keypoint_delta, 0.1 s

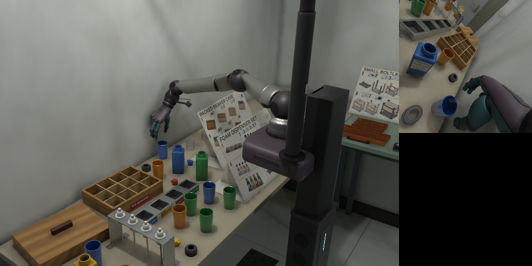R -196 889 1863, -14 99 10, -58 0 -81, 65, tips 15 7 125, 24 86 126, 6 86 126, -10 41 66, -21 39 60. Base. Camera 1026, 0 43 90, 100 0 0

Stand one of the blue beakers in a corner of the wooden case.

R506513500498500496504500503t500500500i500500500m500500500r500500500l500500500 B500500500
